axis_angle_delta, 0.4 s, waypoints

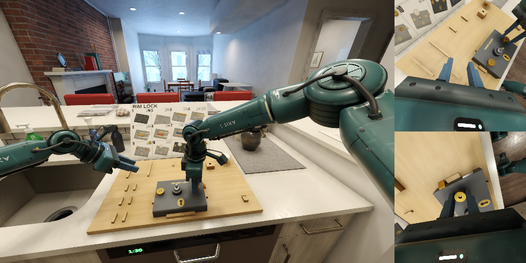R 489 -53 980, 0 0 -100, -97 23 0, 26. L 563 167 1033, 34 -63 -69, -88 -48 0, 34. Base. Camera 121 -12 1359, 90 -11 -41, -13 -99 0

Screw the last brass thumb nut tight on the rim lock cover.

right position: 0.0 0.0 -0.1; rotation: 0.23 0.25 0.94 0.1; gripper: 4.1
left position: 0.0 0.0 0.0
base: 0.0 0.0 0.0
